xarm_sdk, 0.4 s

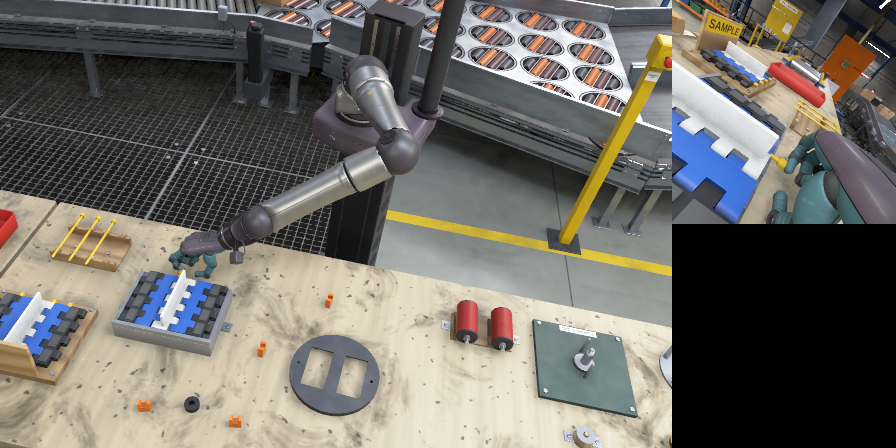R 611 -171 31, 20 -19 -96, 36 -90 25, 12, tips 18 28 107, 17 65 108, 7 44 74, -10 40 66, -22 39 59. Base. Camera 1389 470 1163, -68 -25 -68, -44 89 11
arm.set_servo_cartesian([610.9, -171.1, 30.8, 165.2, -6.6, 23.7])
arm.set_gripper_position(102)
arm.move_thumb(17.9, 28.0, 106.9)
arm.move_index(17.4, 65.4, 108.1)
arm.move_middle(6.6, 43.8, 73.6)
arm.move_ring(-9.5, 40.2, 65.7)
arm.move_little(-21.6, 39.2, 59.2)
base.move(0.0, 0.0, 0.0)

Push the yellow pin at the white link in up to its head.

arm.set_servo_cartesian([625.9, -166.9, 31.1, 165.1, -6.6, 23.8])
arm.set_gripper_position(106)
arm.move_thumb(17.8, 28.6, 107.3)
arm.move_index(17.2, 65.4, 108.1)
arm.move_middle(6.6, 44.0, 73.3)
arm.move_ring(-9.6, 40.5, 65.1)
arm.move_little(-21.4, 39.3, 59.2)
base.move(0.0, 0.1, 0.0)
